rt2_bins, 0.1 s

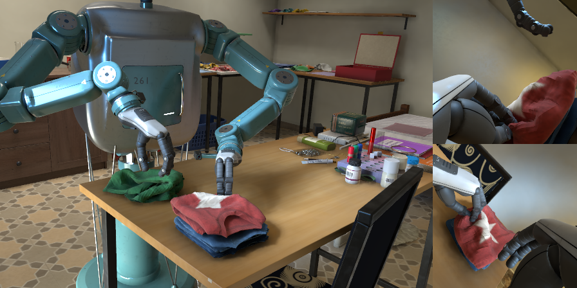R 494 -154 128, 9 3 -100, 93 36 9, 45, tips 15 17 124, 21 77 126, 4 77 125. L 572 -19 60, 54 -35 -77, -64 41 -64, 0, tips 10 -48 121, 22 -54 125, 4 -55 125. Base. Camera 1288 -515 440, -80 53 -28, 54 84 4

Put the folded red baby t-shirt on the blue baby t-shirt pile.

0 128 128 128 128 128 128 136 128 128 128 128 128 128 128 128 128 126 128 127 128 128 126 255 128 128 128 128 128 128 128 128 128 128 128 128
